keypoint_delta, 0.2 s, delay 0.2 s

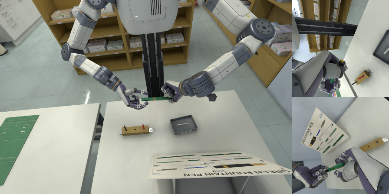R -61 522 428, 99 16 4, -8 69 -72, 29, tips 15 25 124, 24 69 125, 6 69 125, -10 40 66, -21 40 59. L 31 545 425, -64 75 -14, 3 -16 -99, 0, tips 37 -57 107, 21 -42 63, 5 -40 64, -10 -37 59, -22 -37 55. Base. Camera 755, -9 76 64, 99 11 0

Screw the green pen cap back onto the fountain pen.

R499504499500507492501493508t500506500i500496500m500494500r500500500l500500500 L500500500t493476472i500503500m500500500r500500501l500500500 B500500500
